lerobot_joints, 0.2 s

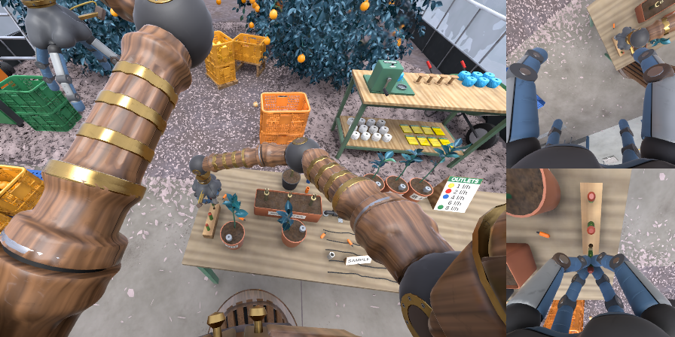R joints 2 66 -105 68 71 -68 43, 637 140 155, 0 0 -100, 86 51 0, 5, tips 0 -13 178, 12 0 178, 0 12 178, -12 0 178. L joints -31 110 81 85 -109 -100 33, 720 380 755, 0 0 -100, 0 -100 0, 195, tips 0 110 179, 110 0 179, 0 -110 179, -110 0 179. Torso joints 674. Base. Camera 115 -9 1061, 61 -8 -79, -13 -99 0
{"right_j1.pos": 1.6, "right_j2.pos": 65.9, "right_j3.pos": -105.5, "right_j4.pos": 68.2, "right_j5.pos": 71.4, "right_j6.pos": -67.6, "right_j7.pos": 42.8, "right_grip.pos": 3, "right_thumb_x.pos": 0.0, "right_thumb_y.pos": -12.5, "right_thumb_z.pos": 177.8, "right_index_x.pos": 12.5, "right_index_y.pos": 0.0, "right_index_z.pos": 178.3, "right_middle_x.pos": 0.0, "right_middle_y.pos": 12.4, "right_middle_z.pos": 178.2, "right_ring_x.pos": -12.4, "right_ring_y.pos": 0.0, "right_ring_z.pos": 178.2, "left_j1.pos": -31.2, "left_j2.pos": 109.5, "left_j3.pos": 81.1, "left_j4.pos": 85.4, "left_j5.pos": -108.9, "left_j6.pos": -99.8, "left_j7.pos": 32.5, "left_grip.pos": 100, "left_thumb_x.pos": 0.0, "left_thumb_y.pos": 109.7, "left_thumb_z.pos": 178.9, "left_index_x.pos": 109.8, "left_index_y.pos": 0.0, "left_index_z.pos": 178.8, "left_middle_x.pos": 0.0, "left_middle_y.pos": -109.8, "left_middle_z.pos": 178.8, "left_ring_x.pos": -109.8, "left_ring_y.pos": 0.0, "left_ring_z.pos": 178.8, "t1.pos": 673.8, "forward.pos": 0.0, "left.pos": 0.0, "turn_left.pos": 0.0}

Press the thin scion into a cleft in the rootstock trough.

{"right_j1.pos": 1.6, "right_j2.pos": 66.2, "right_j3.pos": -105.2, "right_j4.pos": 68.4, "right_j5.pos": 71.7, "right_j6.pos": -68.2, "right_j7.pos": 42.7, "right_grip.pos": 0, "right_thumb_x.pos": 0.0, "right_thumb_y.pos": 6.2, "right_thumb_z.pos": 165.1, "right_index_x.pos": -15.4, "right_index_y.pos": 0.0, "right_index_z.pos": 158.4, "right_middle_x.pos": 0.0, "right_middle_y.pos": -15.5, "right_middle_z.pos": 158.3, "right_ring_x.pos": 15.5, "right_ring_y.pos": 0.0, "right_ring_z.pos": 158.3, "left_j1.pos": -31.1, "left_j2.pos": 109.6, "left_j3.pos": 81.1, "left_j4.pos": 85.4, "left_j5.pos": -108.9, "left_j6.pos": -99.8, "left_j7.pos": 32.5, "left_grip.pos": 100, "left_thumb_x.pos": 0.0, "left_thumb_y.pos": 109.7, "left_thumb_z.pos": 178.9, "left_index_x.pos": 109.8, "left_index_y.pos": 0.0, "left_index_z.pos": 178.8, "left_middle_x.pos": 0.0, "left_middle_y.pos": -109.8, "left_middle_z.pos": 178.8, "left_ring_x.pos": -109.8, "left_ring_y.pos": 0.0, "left_ring_z.pos": 178.8, "t1.pos": 673.9, "forward.pos": 0.0, "left.pos": -0.1, "turn_left.pos": 0.0}
